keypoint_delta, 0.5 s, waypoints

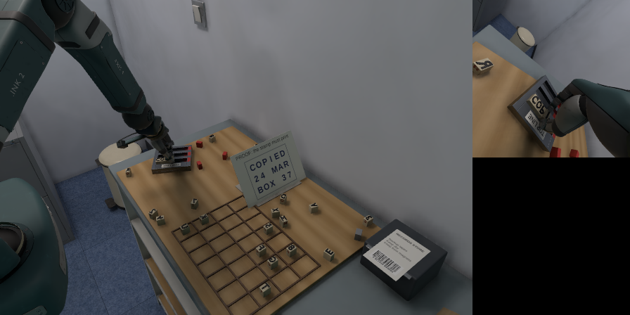R -244 606 871, 28 96 -2, -12 5 99, 8, tips 15 29 124, 15 61 126, 6 43 72. Base. Camera 655, -4 58 81, 100 6 0

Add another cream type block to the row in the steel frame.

R500500500501500494499501507t500496500i500504500m500500500 B500500500
